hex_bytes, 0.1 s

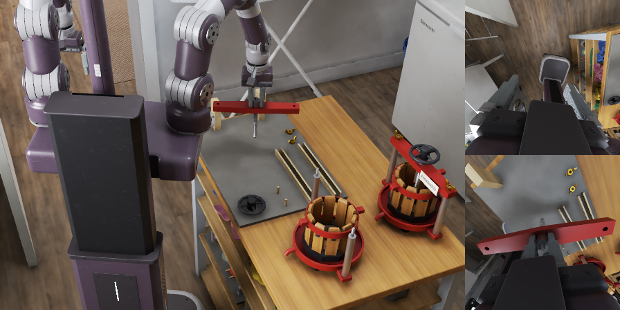R 84 1173 1669, 0 100 1, 100 0 -4, 24. L -496 1069 1693, 0 100 0, 100 0 -8, 94. Base. Camera 1408, 0 64 77, 100 -1 0

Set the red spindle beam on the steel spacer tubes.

6FF8827C57F87F78DDFF1800800800800800800000800800800
